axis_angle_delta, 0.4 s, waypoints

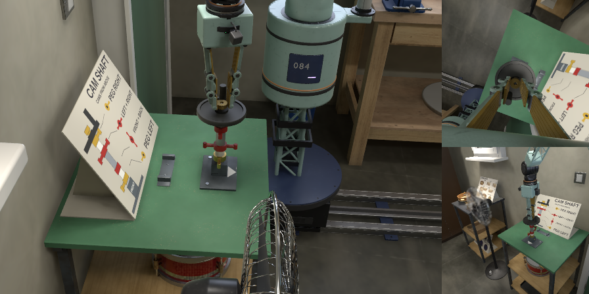R 736 -295 249, 0 0 -100, 25 -97 0, 29. Camera 1955 -280 979, -81 -1 -59, -3 100 3

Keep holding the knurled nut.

position: 0.0 0.0 0.0; rotation: 0.00 0.00 -1.00 38.0; gripper: 2.4
